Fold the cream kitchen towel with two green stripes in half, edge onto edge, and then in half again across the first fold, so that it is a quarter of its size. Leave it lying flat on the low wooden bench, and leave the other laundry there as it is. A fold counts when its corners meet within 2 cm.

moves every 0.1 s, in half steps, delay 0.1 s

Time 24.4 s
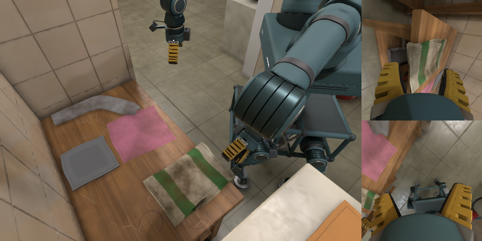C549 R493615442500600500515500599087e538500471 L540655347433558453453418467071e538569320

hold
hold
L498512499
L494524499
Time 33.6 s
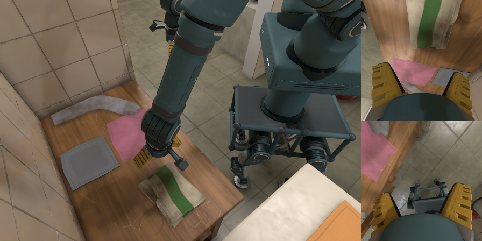C549 R493615442500600500515500599087e538500471 L481634339485596522419500441087e527513345

L529566513471486475460
L526568511473486479460
L515562507481490486460
L503550502489494491461
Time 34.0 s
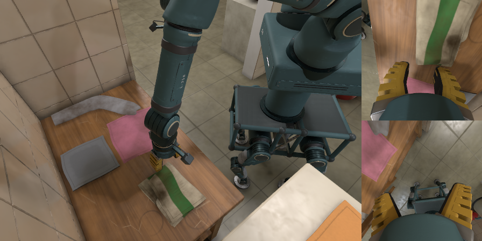C549 R493615442500600500515500599087e538500471 L486648341499600502425500434039e515523363

L493540500
L485532498
L483528497
L483522497
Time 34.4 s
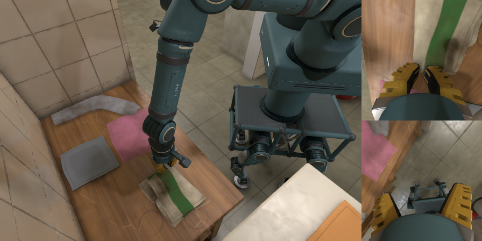C549 R493615442500600500515500599087e538500471 L483655341501600500426501433011e513531366

L484522500500500500497
L482518498
L484518500
hold
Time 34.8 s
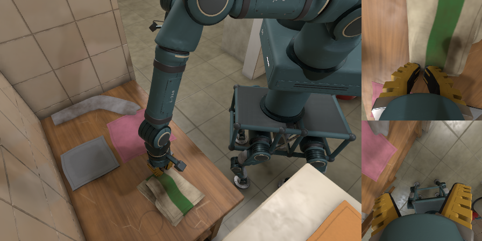C549 R493615442500600500515500599087e538500471 L480659341501600500426501433009e512535366

hold
hold
hold
hold
L496506500500498500500
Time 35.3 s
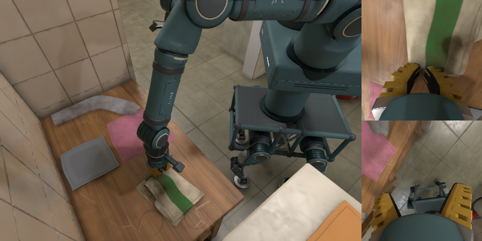C549 R493615442500600500515500599087e538500471 L480660341501600500426501433009e511537367

L491510499500494500500
L489514498
L491514499499496502500
L496510500
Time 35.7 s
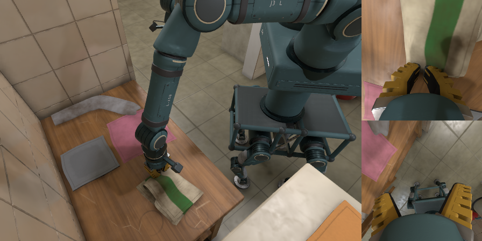C549 R493615442500600500515500599087e538500471 L478662340500600500428500431009e511540367

L497502501
L498484499
L500468496
L501452487
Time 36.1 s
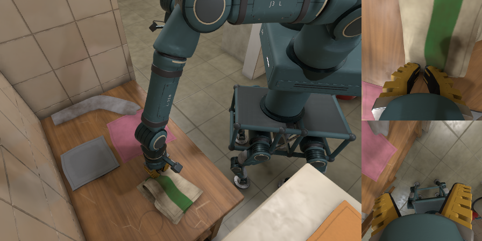C549 R493615442500600500515500599087e538500471 L477659340500600500428500430009e511538367

L501446475
L499452455
L500464442
L502478443
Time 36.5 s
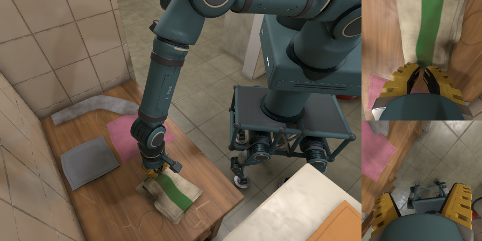C549 R493615442500600500515500599087e538500471 L478650332500600499428500430009e513531363

L499486460
L499492478
L500496493
hold
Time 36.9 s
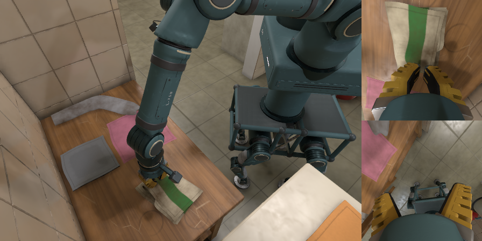C549 R493615442500600500515500599087e538500471 L478648326500600500428500430009e514531361

hold
L501512494500494500507
L503522488500486500512
L504532486500484500500
L500532493500488500500
